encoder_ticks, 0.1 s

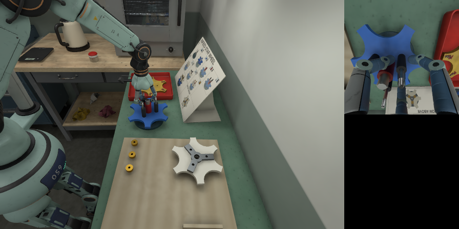R joints -35 32 99 -4 46 -25, 418 299 92, 0 0 -100, 45 89 0, 32, tips 0 -24 146, 20 12 146, -21 12 146. Torso joints 315. Base. Camera 539 -347 631, 2 72 -70, 100 0 3
1644,2407,3170,2003,2575,1764,32,0,-24,146,20,12,146,-21,12,146,315,0,0,2048

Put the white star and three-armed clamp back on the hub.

1644,2405,3169,2003,2578,1764,34,0,-26,146,22,13,147,-22,12,147,315,0,0,2048
